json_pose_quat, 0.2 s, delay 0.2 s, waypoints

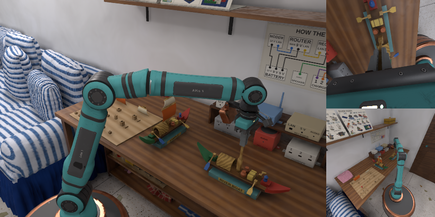R 533 -584 989, 0 0 -100, -100 -4 0, 7. Base. Camera -299 -938 1609, 63 61 -48, 69 -73 -1
{"arm": {"position": [0.533, -0.584, 0.989], "rotation": [0.001, -0.721, 0.693, 0.000], "gripper": 0.007}, "base": [0.000, 0.000, 0.000]}

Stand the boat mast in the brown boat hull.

{"arm": {"position": [0.533, -0.584, 0.985], "gripper": 0.000}}
